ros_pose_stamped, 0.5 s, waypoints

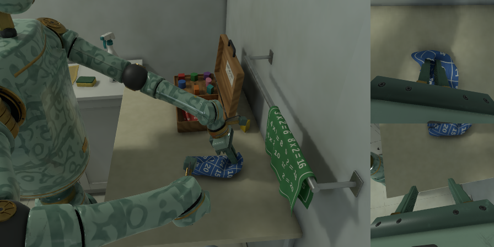R 450 -299 179, 1 58 -82, 100 -1 0, 69. L 645 -5 41, 41 -14 -90, -30 -95 1, 11. Base. Camera 437 -788 805, 4 80 -60, 100 -8 -4
right_pose: {position: {x: 0.4504, y: -0.2986, z: 0.1794}, orientation: {x: -0.678, y: -0.670, z: -0.217, w: 0.212}}
right_gripper: {position: 0.0691}
left_pose: {position: {x: 0.6454, y: -0.0048, z: 0.0413}, orientation: {x: 0.964, y: -0.148, z: 0.220, w: 0.038}}
left_gripper: {position: 0.0109}
base: {forward: 0.0000, left: 0.0000, turn_left: 0.000}

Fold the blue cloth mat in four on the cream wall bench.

right_pose: {position: {x: 0.4501, y: -0.2984, z: 0.1791}, orientation: {x: -0.679, y: -0.670, z: -0.213, w: 0.212}}
left_pose: {position: {x: 0.6567, y: -0.0079, z: 0.0280}, orientation: {x: 0.958, y: -0.156, z: 0.236, w: 0.045}}
left_gripper: {position: 0.0055}
